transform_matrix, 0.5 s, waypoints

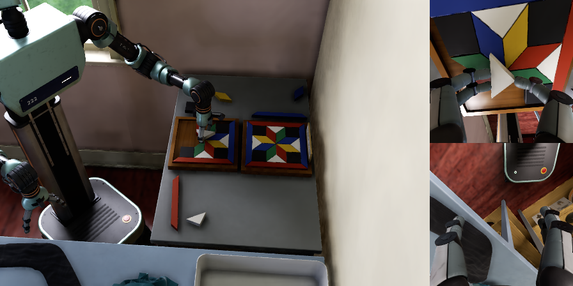R 262 -244 50, 0 0 -100, 0 100 0, 126, tips 0 -75 146, 12 74 147, -12 74 147. L 439 408 55, 0 1 -100, 47 -88 0, 34, tips 0 29 130, 12 -23 130, -12 -22 130. Base. Camera 1277 -474 1402, -44 49 -75, 76 66 -1
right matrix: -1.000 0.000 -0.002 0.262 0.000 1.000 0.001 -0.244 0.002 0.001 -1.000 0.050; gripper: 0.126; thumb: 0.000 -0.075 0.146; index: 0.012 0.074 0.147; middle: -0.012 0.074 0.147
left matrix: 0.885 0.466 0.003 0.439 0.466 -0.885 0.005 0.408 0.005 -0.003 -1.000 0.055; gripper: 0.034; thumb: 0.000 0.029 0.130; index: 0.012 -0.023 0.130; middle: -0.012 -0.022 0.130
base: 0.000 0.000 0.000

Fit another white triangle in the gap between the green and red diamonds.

right matrix: -1.000 0.000 -0.001 0.262 0.000 1.000 0.000 -0.243 0.001 0.000 -1.000 0.050
left matrix: 0.788 0.616 -0.003 0.395 0.616 -0.788 0.001 0.466 -0.002 -0.003 -1.000 0.050; gripper: 0.019; thumb: 0.000 0.023 0.128; index: 0.012 -0.018 0.129; middle: -0.012 -0.018 0.129
